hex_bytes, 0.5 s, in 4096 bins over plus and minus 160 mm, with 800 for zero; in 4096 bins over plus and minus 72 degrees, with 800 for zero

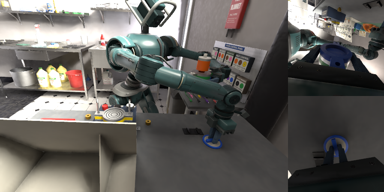R 315 414 443, 0 100 0, 21 0 -98, 15. L 309 230 687, -86 4 -51, 51 1 -86, 94. Base. Camera 1253, 2 45 89, 100 -5 0

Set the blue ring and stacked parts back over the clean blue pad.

7FE7FE741800800800FFF8008008008008008003CD800800800
